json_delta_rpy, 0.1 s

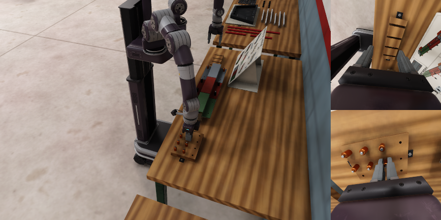R 361 -491 924, 0 0 -100, 0 100 0, 12. L 295 339 1034, 0 0 -100, 100 0 0, 68. Base. Camera 553 -1271 1855, -28 68 -68, 93 36 -2

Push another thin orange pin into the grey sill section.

{"right": {"position": {"x": 0.2, "y": -0.1, "z": 2.0}, "grip": 0.00}}
